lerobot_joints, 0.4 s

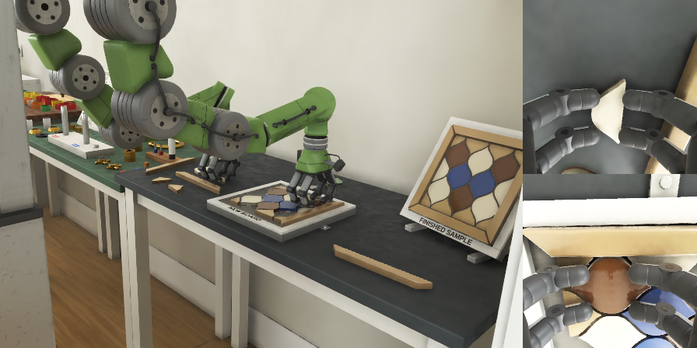R joints -1 10 45 46 135 126 -43, 579 -188 25, 0 0 -100, -100 0 0, 30, tips 18 -24 129, 18 22 128, -18 24 128, -18 -23 129. L joints -3 27 -1 81 128 137 138, 568 170 4, 0 0 -100, -99 -11 0, 17, tips 19 17 130, 18 -16 131, -18 -16 131, -18 16 130. Torso joints 748. Base. Camera -346 -955 463, 67 69 -29, 72 -69 3
{"right_j1.pos": -1.1, "right_j2.pos": 10.4, "right_j3.pos": 44.9, "right_j4.pos": 46.2, "right_j5.pos": 135.2, "right_j6.pos": 126.4, "right_j7.pos": -43.4, "right_grip.pos": 24, "right_thumb_x.pos": 17.9, "right_thumb_y.pos": -23.6, "right_thumb_z.pos": 129.0, "right_index_x.pos": 18.4, "right_index_y.pos": 22.5, "right_index_z.pos": 128.4, "right_middle_x.pos": -18.4, "right_middle_y.pos": 23.7, "right_middle_z.pos": 128.5, "right_ring_x.pos": -18.4, "right_ring_y.pos": -23.5, "right_ring_z.pos": 128.7, "left_j1.pos": -3.3, "left_j2.pos": 27.5, "left_j3.pos": -1.4, "left_j4.pos": 81.5, "left_j5.pos": 128.4, "left_j6.pos": 136.9, "left_j7.pos": 137.9, "left_grip.pos": 14, "left_thumb_x.pos": 18.7, "left_thumb_y.pos": 17.1, "left_thumb_z.pos": 129.9, "left_index_x.pos": 18.4, "left_index_y.pos": -16.1, "left_index_z.pos": 130.8, "left_middle_x.pos": -18.4, "left_middle_y.pos": -16.0, "left_middle_z.pos": 130.6, "left_ring_x.pos": -18.4, "left_ring_y.pos": 15.8, "left_ring_z.pos": 130.3, "t1.pos": 748.0, "forward.pos": 0.0, "left.pos": 0.0, "turn_left.pos": 0.0}

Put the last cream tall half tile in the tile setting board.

{"right_j1.pos": -1.1, "right_j2.pos": 10.2, "right_j3.pos": 45.9, "right_j4.pos": 46.2, "right_j5.pos": 134.4, "right_j6.pos": 127.6, "right_j7.pos": -44.2, "right_grip.pos": 25, "right_thumb_x.pos": 18.9, "right_thumb_y.pos": -25.3, "right_thumb_z.pos": 130.2, "right_index_x.pos": 18.4, "right_index_y.pos": 21.6, "right_index_z.pos": 129.9, "right_middle_x.pos": -18.4, "right_middle_y.pos": 23.8, "right_middle_z.pos": 130.4, "right_ring_x.pos": -18.4, "right_ring_y.pos": -22.3, "right_ring_z.pos": 130.1, "left_j1.pos": -3.3, "left_j2.pos": 27.3, "left_j3.pos": -0.7, "left_j4.pos": 81.9, "left_j5.pos": 127.0, "left_j6.pos": 138.7, "left_j7.pos": 136.6, "left_grip.pos": 2, "left_thumb_x.pos": 18.6, "left_thumb_y.pos": 13.2, "left_thumb_z.pos": 128.0, "left_index_x.pos": 18.4, "left_index_y.pos": -8.1, "left_index_z.pos": 126.8, "left_middle_x.pos": -18.4, "left_middle_y.pos": -9.0, "left_middle_z.pos": 126.7, "left_ring_x.pos": -18.4, "left_ring_y.pos": 8.8, "left_ring_z.pos": 127.3, "t1.pos": 748.1, "forward.pos": -0.1, "left.pos": 0.0, "turn_left.pos": 0.0}
